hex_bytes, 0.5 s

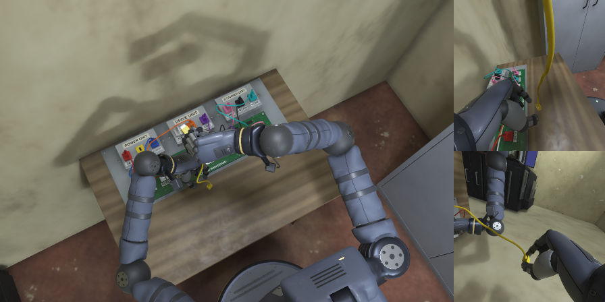R -63 965 403, -62 42 66, -73 0 -68, 4, tips 16 33 124, 15 60 126, 7 45 62, -10 43 55, -22 42 50. L -51 1308 391, 27 92 -29, -72 -1 -69, 16, tips 15 -25 124, 15 -69 125, 7 -44 74, -10 -40 66, -21 -39 60. Base. Camera 1489, 2 94 35, 100 -3 0

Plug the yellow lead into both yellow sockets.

800800800800800800FFF800800800800800800800800800800800800800800800800800800800800800D65800800800800800800800800800800800800800800800800800800
